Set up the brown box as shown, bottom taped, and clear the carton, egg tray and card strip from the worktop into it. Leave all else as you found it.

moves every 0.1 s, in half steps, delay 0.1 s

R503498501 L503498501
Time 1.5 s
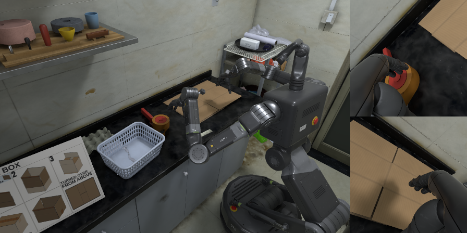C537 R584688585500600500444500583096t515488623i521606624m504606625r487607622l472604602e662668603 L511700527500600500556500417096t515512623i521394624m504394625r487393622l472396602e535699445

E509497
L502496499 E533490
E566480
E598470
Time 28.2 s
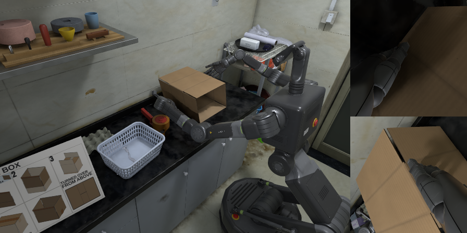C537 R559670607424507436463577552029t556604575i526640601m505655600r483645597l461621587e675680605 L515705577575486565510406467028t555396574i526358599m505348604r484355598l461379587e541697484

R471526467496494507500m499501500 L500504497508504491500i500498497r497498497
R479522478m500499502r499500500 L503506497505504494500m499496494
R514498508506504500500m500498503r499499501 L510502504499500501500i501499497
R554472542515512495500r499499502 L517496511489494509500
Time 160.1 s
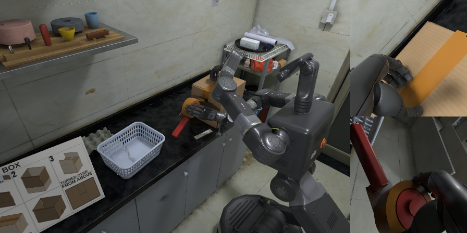C537 R530692526427500568438458434096t517491623i522606623m505607626r488605622l472600605e642689557 L574671579500600500553500415046t515484624i521422625m504423625r488421622l472420609e561633483

Lm501499500
R503492503497500503500
R503480503489500512500
R503468506481502520500 Lt498501501m500499501
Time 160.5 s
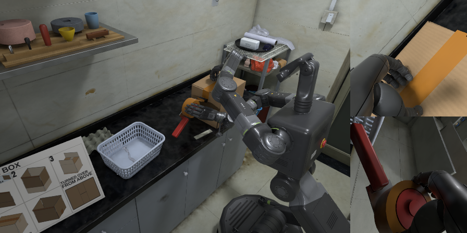C537 R530691526427501568438456435096t517491623i522606623m505607626r488605622l472600605e643690557 L574671578500600500553500415047t516484624i521422625m504422625r488421622l472420609e561633483

R504464507477502522500
R506462508477502522500e501514493
R506462508478502523500e498512493 Lt498502500
R506462508478502523500e497514492
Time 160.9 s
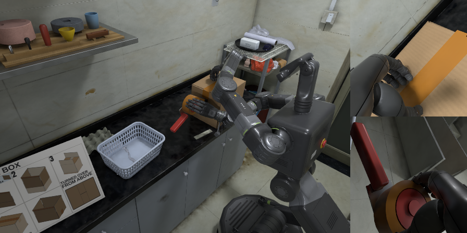C537 R530685526427501568445440442096t519491623i521606623m504607626r488604622l472600605e643692555 L574671578500600500553500415046t516483625i521422625m504422626r488421622l472420609e561633483

R507464507477500522500e495516490
R506464505477500522500e494514489
R504462504479500522500 Lt498502500
R506464503479502522500 L501508496500500500500
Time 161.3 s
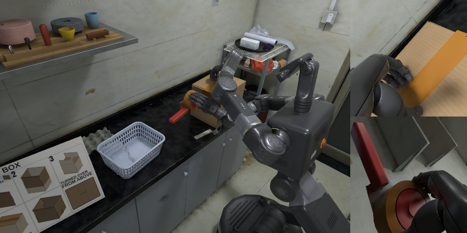C537 R531677528427502568457421456096t519491623i521604623m504605626r488602623l472600605e641696552 L574671579500600500553500415046t515484625i521422625m504423625r488421622l472420609e561633483

R506466503479500522500t494534501 Lm500498500
R506466503479500522500
R510470507478500520500
R513472509478500520500e497508492
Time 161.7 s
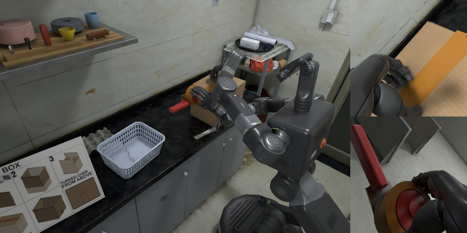C537 R533671529427501568470409470096t517490623i521604623m504605626r488603623l472600605e640700549 L575671578500600500553500415046t515484625i521422625m504422625r488421622l472420609e560633483

R515476514479500522500e498506493 Lt498502500
R516476515481500520500t494535501i499479504e500510494
R517478516479500519500e501512493
R517476516478500520500e500512492 Lt498503500i499500501
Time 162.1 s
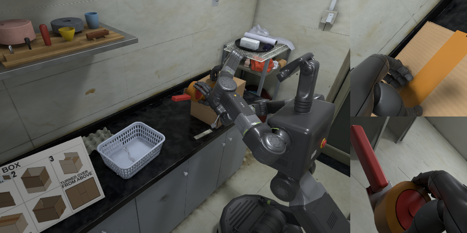C537 R536666533427501568484402485096t516490623i521605623m504605626r488603623l472600605e640702548 L575671578500600500553500415046t515484624i521422625m504422625r488421622l472420609e560634483

R517478516479500522500e500510492
R517480516481502520500e500510492 Li499500500
R517478516479502519500e500510492 Lm500500501
R517480516479500519500e500510492 Lm500501500
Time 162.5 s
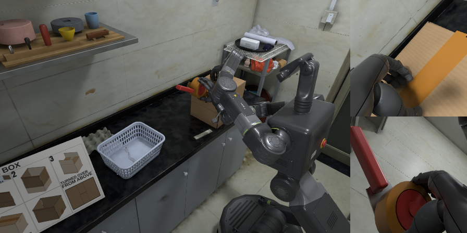C537 R540662537427501568499400501096t515490623i521605623m504606626r488604622l472600605e640704546 L575671579500600501553501415048t514485624i521423626m504421625r488421622l472420609e560633483

R517482516482500519500e501508493
R519486515485500516500e503508494 Lt499501500
R519488515486500515500e504508496
R517492516485500513500e506508497 Li501500500m500501500
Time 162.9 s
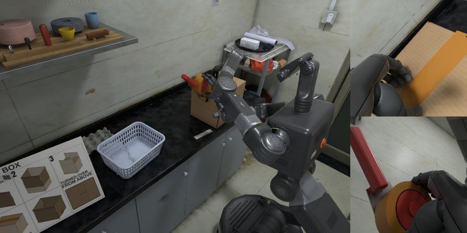C537 R543659540426501568511401513096t514490623i521605623m504606626r488604622l472600605e641705545 L575671579500600501553500415048t514485624i520423625m504421625r488421622l472420609e560633483

R518490519486502515500e503506497
R513492512489502512500t497535502 Lt500501500
R494496492499500501500 Lm499502500
R478498474507500493500 Lt499500500
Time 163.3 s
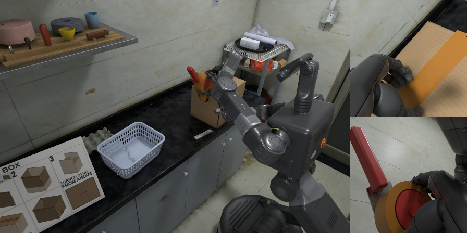C537 R546658544426501568521405524096t516489623i521605623m504606626r488603623l472600605e640707543 L575671578500600501553500415048t515485624i521422625m504422625r488421622l472420609e560634483

R468498464512500490500
R466496463512500490500 Lm500501501
R469496463512500490500e473488491
R469496463511500491500e473486491 Lm500500501
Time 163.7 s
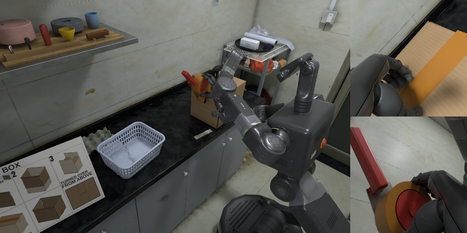C537 R540658537427501568514402517096t515489623i521605624m504605626r488604622l472600605e635706541 L574671578500600501553500415047t515485624i521423625m504423625r488421622l472420609e560633483

R469498466510500490500e473488488 Li500499501
R474496467508498491500e477492489 Lt499499501
R485496481e489494495
Lt499499500m501500500
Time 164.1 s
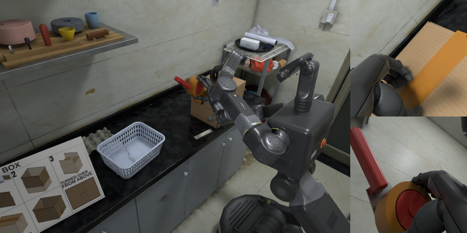C537 R534658530426502568507401510096t515489623i521605624m504605626r488604623l472600605e630704538 L575671578500600501553501415047t515485625i521422626m504423626r488421622l472420609e560633483

Lt499499500m501500500
hold
L500500497t499502500i499496499m500496500r500498500l500497500
L496476493t499505500i499494499m500494500r500496500l500496500
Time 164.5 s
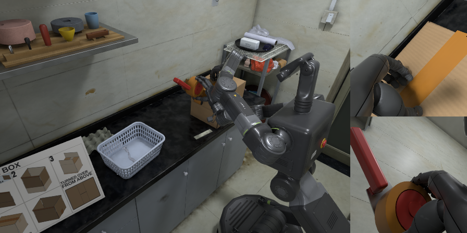C537 R533658530426502568507401510096t515489623i521605624m504605626r488604622l472600605e630704539 L575671578500600501553500415047t515484625i521422626m504423626r488421622l472420609e560633483

L491448486t499504500i499496500m500495500r500498500l500498500
L488428472503502503500t500507500i500494500m500493500r500494500l500494500
L486428459504504507500t501503500i501498500m500497500r500497500l500497500
L481428444507508510500t501508500i501494500m500493500r500492500l501494499e455454452
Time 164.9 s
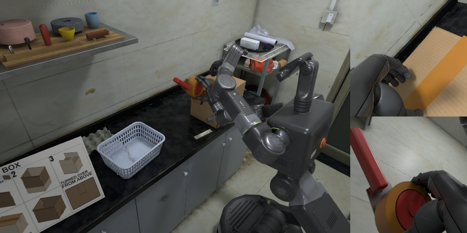C537 R533658530426502568507401510096t515489623i521605624m504605626r488604622l472600605e630704539 L572659574498600502552503414061t514491625i521415625m504414626r488415622l472412610e557627479

L478428433509510511500t501504500i500497500m500498500r500496500l500497499e444454439
L475428424510512512500t500508500i500492500m500493500r500492500l500493498
L475428422512512514500t500504500i500496500m500496500r500496500l500496499
Rt498535502i498478504 L473428420512512514500t500508500i500492500m500492500r500492500l500493497
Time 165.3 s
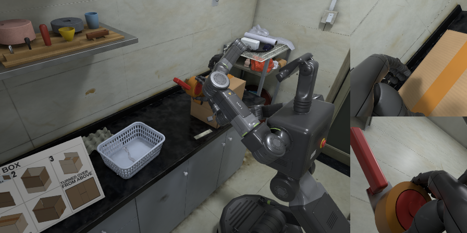C537 R533658530426502568507401510096t515489623i521605624m504605626r488604622l472600605e630704539 L567646561490599509545513411073t515497625i521409626m504409626r488408622l472407608e548620468

L475430422510512512500t500504500i500496500m500496500r500496500l500497499
L475430422509512514500t500508500i500492500m500492500r500492500l499493497
L473434420510510515500t500504500i500496500m500495500r500495499l499496498e462478421
L471444417512508514500t500508499i500493499m500491500r500492499l500494497e462484418
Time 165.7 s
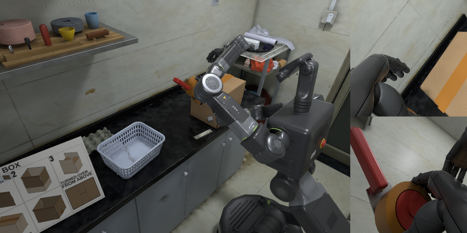C537 R533658530426502568507401510096t515489623i521605624m504605626r488603623l472600605e630704539 L560629542479596521534527410092t515507625i521399626m504400626r488399622l472401605e535613448

L465456415512506511500t500504499i500497499m500496499r500496500l500496498e459498415
L458472414512502511500t500505499i500496499m500496500r500495500l500495497e458510411
L453486412512498511500e459520409
L451490410513496510500m500498500e463526405
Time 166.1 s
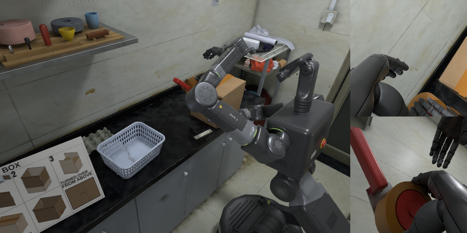C537 R533658530426502568507401510096t515489623i521605624m504605626r488603623l472600605e630704539 L550623524472591530529538412096t515512623i521394624m504394626r487393622l472397603e526614428

L449494408512496508500e467532401
L449496408510496510500e474536402
R504494501 L449498408510496510500e480542396
R504488501497502503500 L451500415512496508500
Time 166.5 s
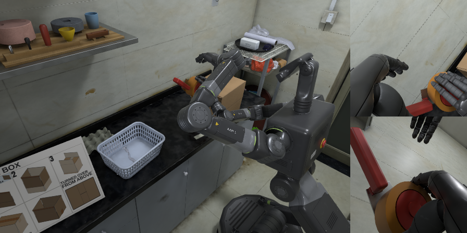C537 R533658530426502568507401510096t515489623i521605624m504605626r488603623l472600605e630704539 L538622504464585538529548417096t515512623i521394624m504394625r487393622l473398603e521622405

R506478505492504506500 L452502422510496507500
R506464508485504510500 L453508434504496504500
R507450513478504515500 L453510442501498501500
R508440515474506516500e461474486 L456514450
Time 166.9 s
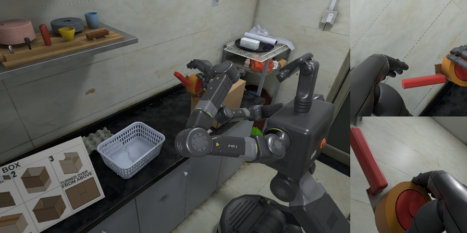C537 R534652532428504569514403521096t515489623i521605624m504605626r488603623l472600605e626703535 L527624489461582541529554421096t515512623i521394624m504394625r487393622l473397603e520633388

R508436518471508516500e456450497 L458514455
R511436521468508517500e456438506 L459514459
R515444528468508514500e465436511 L465510464
R521456539468510511500e478440518 L479506475
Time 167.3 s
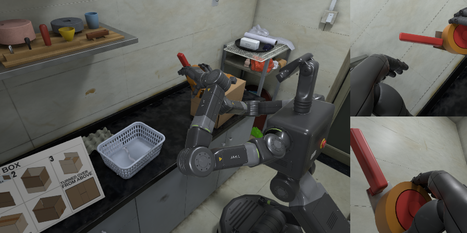C537 R535641536431512571525411539096t515489623i521604624m503605626r488603623l472600605e619695536 L519627481461582541529554421096t515512623i521394624m504394625r487393622l473397603e522639379

R527466550468510508500e491442524 L490502488
R530478561466510504500e501448528 L497502494
R532482566466512501500e504462523
R533484564465512500500e500478511
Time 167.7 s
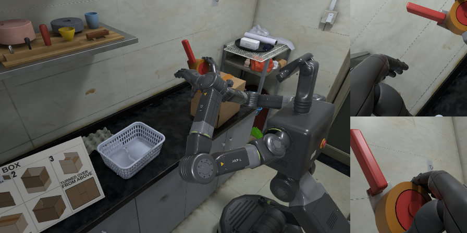C537 R541636549436529571533427560096t515489623i521604624m503605626r488604623l472600605e617681542 L516628478461582541529554421096t515512623i521394624m504394625r487393622l473397603e523642374

R533486564465510500500e500486506
R533486567466510501500t499535502i497479504e502486507 L503496497501500501500
R535486568467512500500
R535486568467512500500
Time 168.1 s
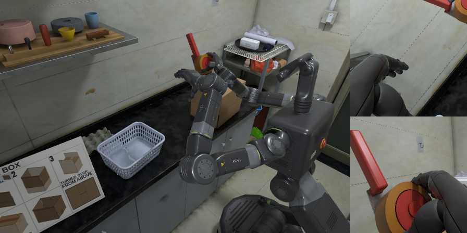C537 R546635562441546566537442573096t515489623i521605624m503605626r487603623l472600605e618679543 L516628478461582542529554421096t515512623i521394624m504394625r487393622l472397603e523642374

R533484567466510501500
R533486567466510501500
R530488558472510501500
R519490532483506501500
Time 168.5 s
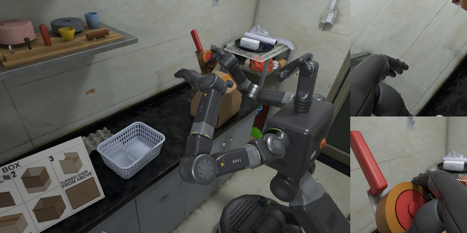C537 R554633578446563556543464583096t515489623i520605624m503605626r487603623l472600605e617673545 L516628478460582542529554421096t515512623i521394624m504394625r487393622l472397603e523643374

R509494508
hold
hold
hold
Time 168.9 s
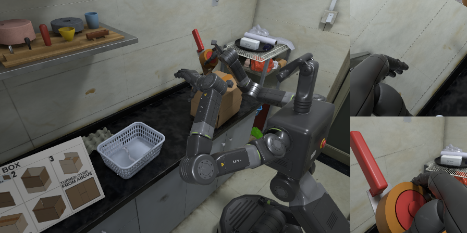C537 R554633579447565555544466583096t515489623i520605624m503605626r487603623l472600605e617672545 L516628478461582542529554421096t515512623i521394624m504394625r487393622l472397603e523643374

hold
hold
R506494500
hold
hold
hold
hold
hold
hold
Rm503479500
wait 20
B502507500
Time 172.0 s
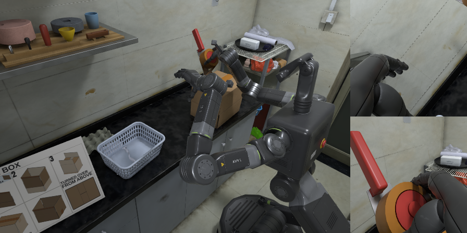C537 R554633579447564555544466583096t515489623i520605624m503605626r487603623l472600605e617672545 L516628478461582542529554421096t515512623i521394624m504394625r487393622l472397603e523643374

B505519500
B508531500
L490502493 B508535500
B507530500
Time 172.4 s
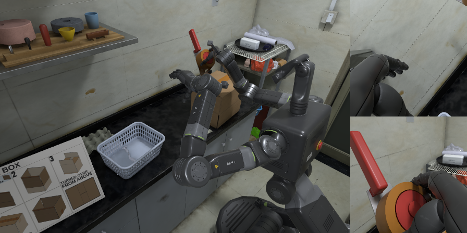C537 R544633573447565555544466583096t515489623i520605624m503605626r487603623l472600605e607672539 L505628472461582542529554421096t515512623i521394624m504394625r487393622l472397603e513643368

B505518500
hold
B500500500
B500500500
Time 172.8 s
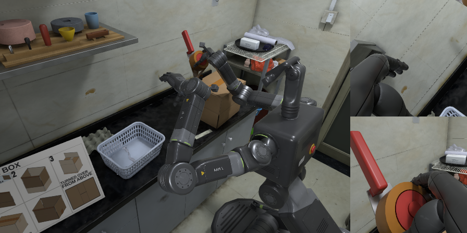C537 R541633572447564555544466583096t515489623i521605624m503605626r487603623l472600605e603672537 L502627470460582542528554421096t515512623i521394624m504394625r487393622l472397603e508642367

B500502500
B501504500
B501506500
B501506500
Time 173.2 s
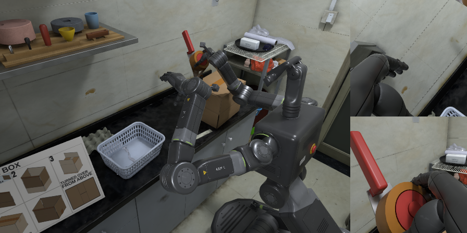C537 R539633570447564555544466583096t515489623i521605624m503605626r487603623l472600605e602672536 L500628469461582542529554421096t515512623i521394624m504394625r487393622l472397603e508643365

B502507500
B502507500
B502508500
B502509500
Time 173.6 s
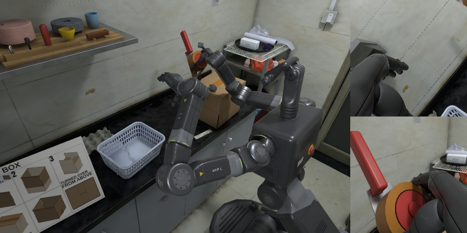C537 R536633569447564555544466583096t515489623i521605624m503605626r487603623l472600605e599672535 L498628468460582542529554421096t515512623i521394624m504394625r487393622l472397603e505642364

B502509500
B502509500
B503510500
B503510500
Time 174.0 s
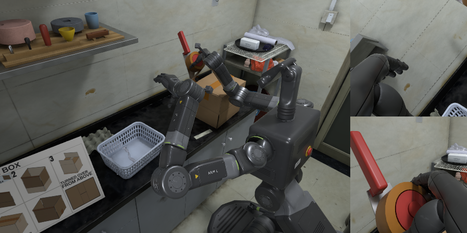C537 R533633566447564555544466583096t515489623i521605624m503605626r487603623l472600605e596672533 L494628465461582542529554421096t515512623i521394624m504394625r487393622l472397603e502643362

B503510500
B502510500
B502510500
B502510500
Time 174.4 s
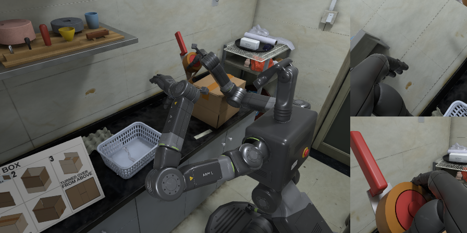C537 R528633564447565555544466583096t515489623i521605624m503605626r487603623l472600605e592672530 L490628463461582542529554421096t515512623i521394624m504394625r487393622l472397603e498643360

B503510500
B503510500
B502509500
B502508500
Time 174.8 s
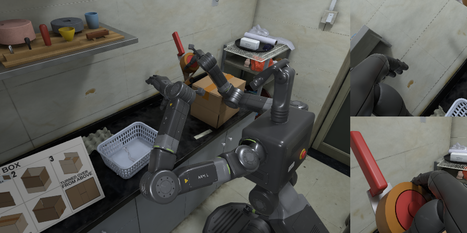C537 R524633562447565555544466583096t515489623i521605624m503605626r487603623l472600605e587672528 L485628461461582542529554421096t515512623i521394624m504394625r487393622l472397603e493643357

B502508500
B502507500
B501506500
B501506500
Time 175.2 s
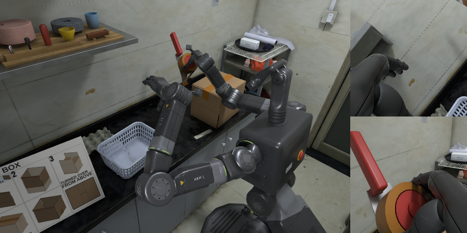C537 R521633560447564555544466583096t515489623i521605624m503605626r487603623l472600605e584672526 L483628459461582542529554421096t515512623i521394624m504394625r487393622l472397603e490642355

B501505500
B501504500
hold
B501502500
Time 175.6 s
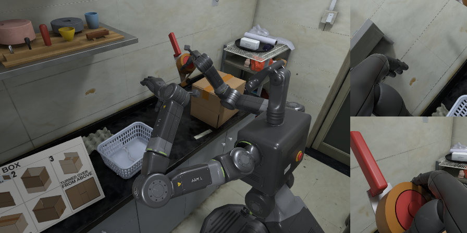C537 R520633559447564555544466583096t515489623i521605624m503605626r487603623l472600605e583672525 L481628458461582542529554421096t515512623i521394624m504394625r487393622l472397603e489642354

hold
hold
hold
hold
B500501500
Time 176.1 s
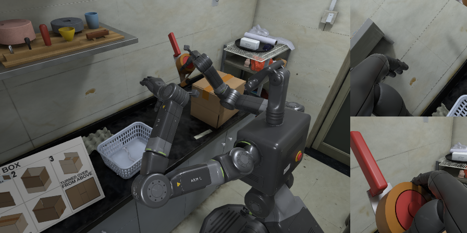C537 R519633559447564555544466583096t515489623i521605624m503605626r487603623l472600605e582672525 L481628458460582542529554421096t515512623i521394624m504394625r487393622l472397603e488642354

B500502500
hold
B501502500
B501503500
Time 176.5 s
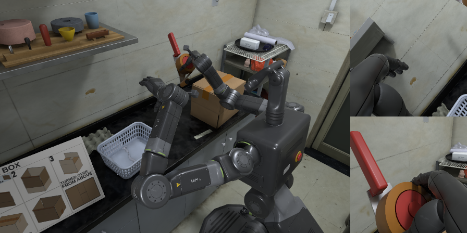C537 R519633559447564555544466583096t515489623i521605624m503605626r487603623l472600605e582672525 L480628457461582542529554421096t515512623i521394624m504394625r487393622l472397603e488643354

B501503500
B501503500
B501504500
B501504500
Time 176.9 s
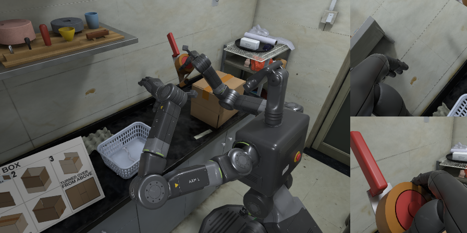C537 R517633558447564555544466583096t515489623i521605624m503605626r487603623l472600605e580672524 L479628457460582542529554421096t515512623i521394624m504394625r487393622l472397603e486643353

B501504500
B501504500
B501504500
B501504500
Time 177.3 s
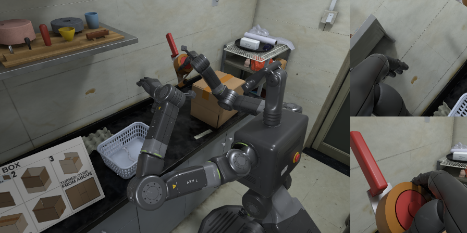C537 R516633557447564555544466583096t515489623i521605624m503605626r487603623l472600605e579672523 L477628456461582542529554421096t515512623i521394624m504394625r487393622l472397603e485643352

B501505500
B501505500
B501505500
B501505500
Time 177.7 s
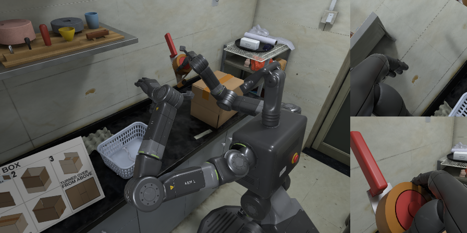C537 R514633556447564555544466583096t515489623i521605624m503605626r487603623l472600605e577672522 L475628455461582542529554421096t515512623i521394624m504394625r487393622l472397603e483643351

B501505500
B501505500
B501505500
B502505500
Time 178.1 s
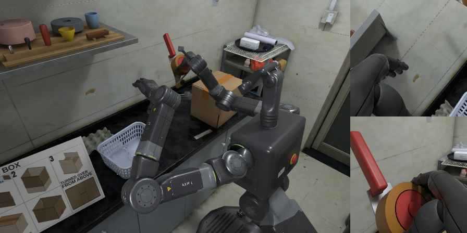C537 R512633555447564555544466583096t515489623i521605624m503605626r487603623l472600605e575672521 L474628454460582542529554421096t515512623i521394624m504394625r487393622l472397603e481643350

B502505500
B501506500
B501505500
B501505500
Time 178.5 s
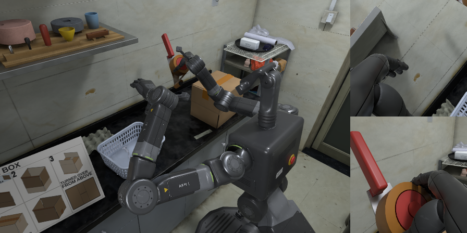C537 R510633554447565555544466583096t515489623i521605624m503605626r487603623l472600605e573672520 L471628453461582542529554421096t515512623i521394624m504394625r487393622l472397603e479643349

B501505500
B501505500
B501505500
B501504500
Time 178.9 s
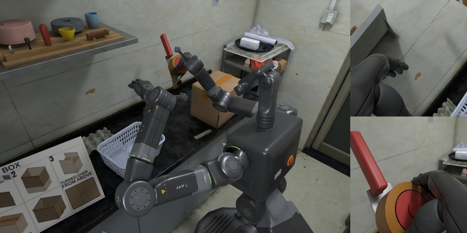C537 R508633553447564555544466583096t515489623i521605624m503605626r487603623l472600605e571672518 L470628451460582542529554421096t515512623i521394624m504394625r487393622l472397603e477642348

B501504500
B501504500
B501504500
B501503500
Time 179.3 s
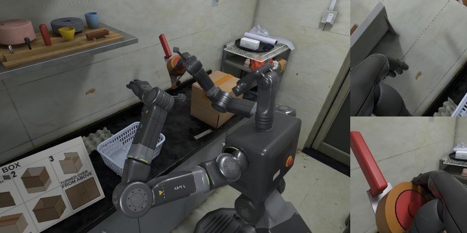C537 R506633552447564555544466583096t515489623i521605624m503605626r487603623l472600605e569672518 L468628451460582542529554421096t515512623i521394624m504394625r487393622l472397603e475642347

B501503500
B501503500
B501503500
B501502500
